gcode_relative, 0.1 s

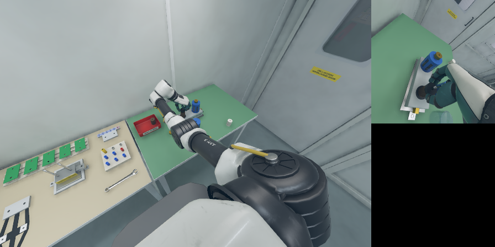R 573 -372 119, 0 0 -100, -29 -96 0, 29, tips 15 25 125, 24 69 125, 6 70 126, -10 40 66, -21 39 60. Base. Head -34 50. Camera 57 -47 701, 53 -36 -77, -56 -83 0

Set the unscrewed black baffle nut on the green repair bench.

G91 G1 X0.7 Y0.6 Z-0.4 A-0.1 B-0.1 C0.6 S10.7
M100 (thumb) 1.9 13.3 -7.0
M100 (index) -1.1 -7.5 -2.4
M100 (middle) 0.0 -6.4 -3.2
M100 (ring) 0.0 0.0 -1.0
M100 (little) 0.9 -1.0 -0.9
